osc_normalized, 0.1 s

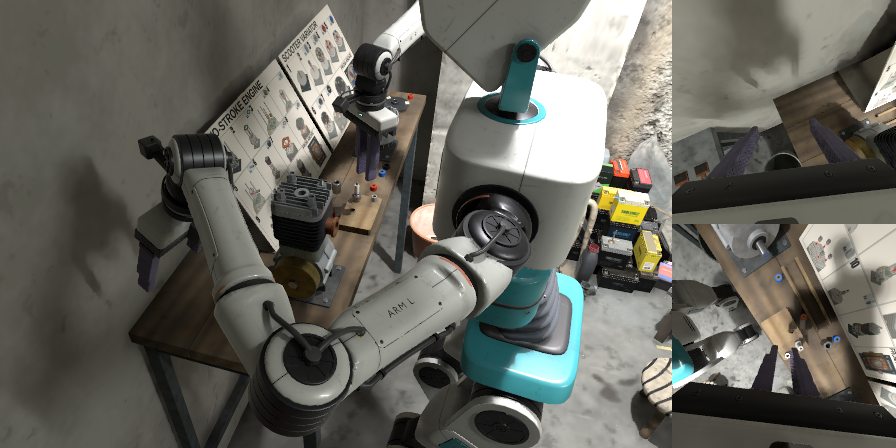R 357 -176 131, 1 1 -100, 83 -55 0, 23. L 508 318 230, 42 -7 -91, -18 -98 0, 93. Base. Camera 34 773 824, 29 -70 -65, -92 -39 0

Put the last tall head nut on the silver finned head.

[-0.019, -0.071, -0.097, 0.000, 0.000, 0.000, 0.64, 0.000, 0.000, 0.000, 0.000, 0.000, 0.000, -0.45, 0.000, 0.000, 0.000]
